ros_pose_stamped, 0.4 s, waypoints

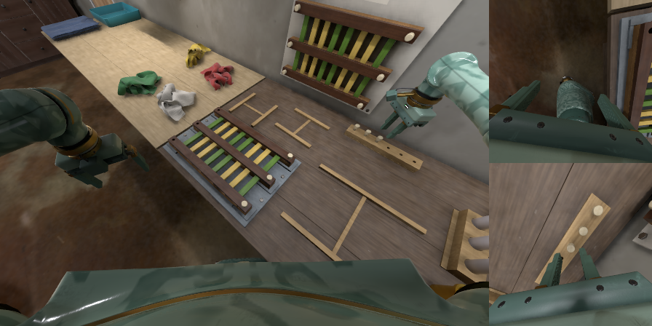R 551 -536 85, 0 0 -100, 100 -1 0, 34. L 376 323 128, 0 0 -100, 39 -92 0, 110. Base. Camera 153 -2 518, 54 -2 -84, -3 -100 0
right_pose: {position: {x: 0.5512, y: -0.5355, z: 0.0851}, orientation: {x: -0.709, y: -0.705, z: -0.002, w: 0.001}}
right_gripper: {position: 0.0338}
left_pose: {position: {x: 0.3762, y: 0.3232, z: 0.1279}, orientation: {x: -0.980, y: -0.200, z: -0.001, w: 0.001}}
left_gripper: {position: 0.1100}
base: {forward: 0.0000, left: 0.0000, turn_left: 0.000}

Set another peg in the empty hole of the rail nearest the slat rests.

right_pose: {position: {x: 0.5528, y: -0.5352, z: 0.0809}, orientation: {x: -0.709, y: -0.706, z: -0.003, w: -0.001}}
left_pose: {position: {x: 0.3762, y: 0.3229, z: 0.1273}, orientation: {x: -0.981, y: -0.195, z: 0.001, w: 0.002}}
base: {forward: 0.0000, left: -0.0002, turn_left: 0.000}
